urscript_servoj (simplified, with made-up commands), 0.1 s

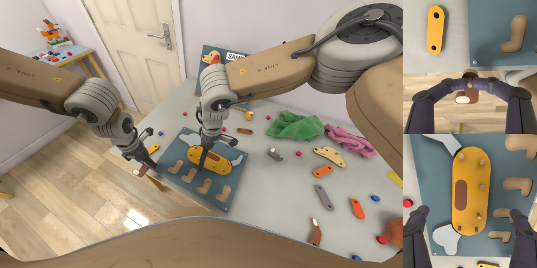R joints 107 -8 -116 89 -62 16 35, 354 -30 81, -1 0 -100, -89 46 1, 126, tips 0 -74 146, 0 74 147. L joints 110 25 -125 125 -59 -1 -113, 310 213 67, 0 0 -100, -46 -89 0, 3, tips 0 10 129, 0 -9 130. Torso joints 473. Base. Head 0 53. Camera 98 2 553, 59 0 -80, 0 -100 0
right: servoj([1.8635, -0.1438, -2.0279, 1.5547, -1.0787, 0.2724, 0.6133])
right: rq_move(0)
right: set_thumb([0.000, -0.074, 0.146])
right: set_index([0.000, 0.074, 0.147])
left: servoj([1.9215, 0.4423, -2.1792, 2.1734, -1.0255, -0.0132, -1.9773])
left: rq_move(249)
left: set_thumb([0.000, 0.010, 0.129])
left: set_index([0.000, -0.009, 0.130])
set_torso([0.473])
set_base([0.000, 0.000, 0.0000])
set_head([0.0017, 0.9314])

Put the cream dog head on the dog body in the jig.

right: servoj([1.8635, -0.0987, -2.0282, 1.5982, -1.0808, 0.2547, 0.6279])
right: rq_move(37)
right: set_thumb([0.000, -0.062, 0.146])
right: set_index([0.000, 0.063, 0.147])
left: servoj([1.9102, 0.4025, -2.1633, 2.1595, -1.0276, -0.0105, -1.9470])
left: rq_move(255)
left: set_thumb([0.000, -0.002, 0.122])
left: set_index([0.000, 0.011, 0.115])
set_base([0.000, 0.000, 0.0003])
set_head([0.0035, 0.9308])
